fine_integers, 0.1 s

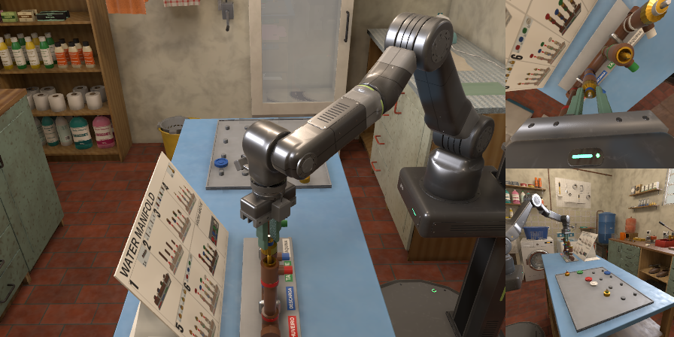R 593 373 187, 0 0 -100, -73 -69 0, 23. Base. Camera 602 1077 791, 2 -85 -52, -100 -1 -3
59301,37324,18652,-28830,12421,-50,2260,0,0,0

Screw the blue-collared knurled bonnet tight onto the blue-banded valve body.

59159,37246,17795,-25150,18818,21,2260,-4,-5,-4
